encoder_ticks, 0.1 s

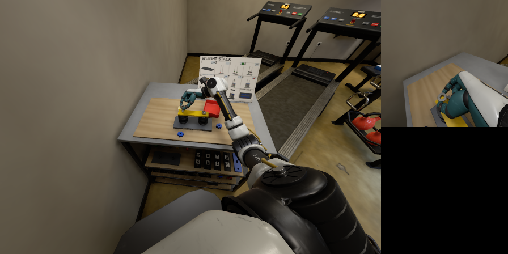R joints 31 31 89 70 -79 17, 567 -266 1036, -7 70 -71, 100 9 0, 10, tips 15 30 124, 15 64 125, 6 45 63, -10 42 56, -22 41 51. Torso joints 408. Base. Head -28 49. Camera 64 -42 1506, 57 -31 -77, -47 -88 0
2400,2406,3064,2850,1147,2242,10,15,30,124,15,64,125,6,45,63,-10,42,56,-22,41,51,408,0,0,2048,1726,2609

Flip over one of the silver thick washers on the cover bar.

2395,2403,3060,2848,1152,2236,0,16,41,121,16,53,122,6,45,63,-10,41,57,-21,41,51,408,0,0,2048,1726,2609
